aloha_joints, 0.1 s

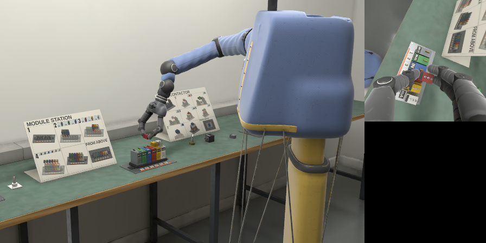R joints 62 75 -82 128 -53 -24 160, 611 -351 162, 37 23 -90, 84 -50 21, 22, tips 0 -24 176, 15 15 175, -15 27 178. Torso joints 884. Base. Camera 335 2030 853, 4 -97 -25, -100 -4 1
[1.087, 1.315, -1.429, 2.238, -0.922, -0.413, 2.787, 0.15, 0.000, -0.024, 0.176, 0.015, 0.015, 0.175, -0.015, 0.027, 0.178, 0.884, 0.000, 0.000, 0.000]

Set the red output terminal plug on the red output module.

[1.064, 1.300, -1.431, 2.205, -0.885, -0.363, 2.768, 0.03, 0.000, -0.008, 0.170, 0.015, 0.010, 0.173, -0.015, 0.009, 0.172, 0.884, 0.000, 0.000, 0.000]
